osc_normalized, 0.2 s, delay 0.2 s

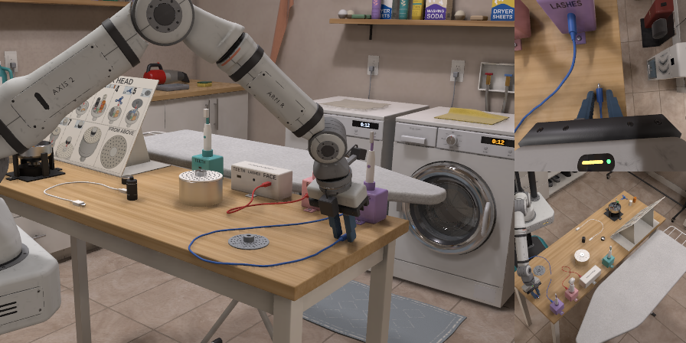R 704 -242 16, 37 9 -93, 23 -97 0, 22. Base. Camera -149 -1018 434, 61 76 -25, 78 -62 2

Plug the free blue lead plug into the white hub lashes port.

[0.002, 0.000, -0.002, 0.000, 0.000, 0.000, 1.00, 0.000, 0.000, 0.000]
